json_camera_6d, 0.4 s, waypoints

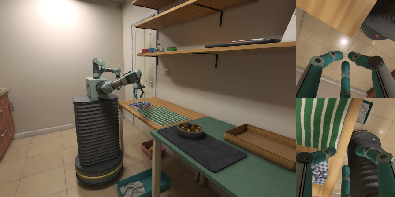R -109 -17 1583, -1 97 24, -96 6 -27, 45, tips 0 -31 146, 26 16 147, -27 15 147. L -406 -132 2081, -1 97 23, 2 23 -97, 12, tips 0 14 147, 12 -7 147, -12 -7 147. Base. Camera 546, 1 -97 -24
{"right": {"position": [-0.109, -0.017, 1.583], "rotation": [0.279, 0.231, -0.932, -0.960, 0.058, -0.273], "gripper": 0.045, "thumb": [0.000, -0.031, 0.146], "index": [0.026, 0.016, 0.147], "middle": [-0.027, 0.015, 0.147]}, "left": {"position": [-0.406, -0.132, 2.081], "rotation": [1.000, 0.002, 0.018, 0.017, 0.231, -0.973], "gripper": 0.012, "thumb": [0.000, 0.014, 0.147], "index": [0.012, -0.007, 0.147], "middle": [-0.012, -0.007, 0.147]}, "base": [0.000, 0.000, 0.000]}

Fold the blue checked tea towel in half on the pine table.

{"right": {"position": [-0.111, -0.016, 1.579], "rotation": [0.279, 0.234, -0.931, -0.960, 0.060, -0.273], "gripper": 0.045, "thumb": [0.000, -0.030, 0.146], "index": [0.026, 0.015, 0.146], "middle": [-0.027, 0.015, 0.146]}, "left": {"position": [-0.407, -0.133, 2.076], "rotation": [1.000, -0.001, 0.018, 0.017, 0.236, -0.972], "gripper": 0.012, "thumb": [0.000, 0.014, 0.147], "index": [0.012, -0.007, 0.147], "middle": [-0.012, -0.007, 0.147]}, "base": [-0.001, 0.000, 0.000]}
